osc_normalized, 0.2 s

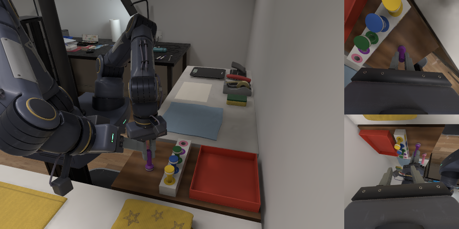R 417 -367 206, 33 69 -64, -94 14 -32, 51. L 405 -222 59, 0 -1 -100, -76 -65 0, 15. Base. Camera 623 -733 529, -23 83 -51, 97 26 -1

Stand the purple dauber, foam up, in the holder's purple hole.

[0.000, 0.000, 0.000, 0.000, 0.000, 0.000, 0.08, 0.002, -0.001, 0.125, -0.002, 0.007, 0.000, 1.00, 0.000, 0.000, 0.000]
